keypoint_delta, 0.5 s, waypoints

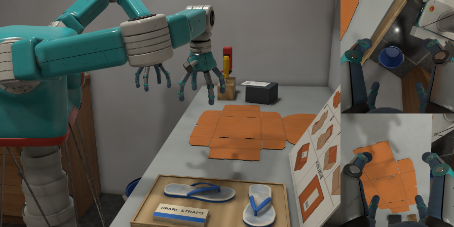R 82 260 1023, 3 99 12, -30 -11 95, 112, tips 0 -63 124, 63 0 124, 0 63 124, -63 0 124. L -79 301 1354, 3 100 -2, -34 -1 -94, 112, tips 0 63 123, 63 0 124, 0 -63 124, -63 0 124. Base. Camera 447, -1 30 96, 100 4 0

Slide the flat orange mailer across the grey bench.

R491608526524499581496485499t500512499i479500499m500479499r521500499 L556511527454504582562492390t500489500i480500500m500520500r520500500 B502500499
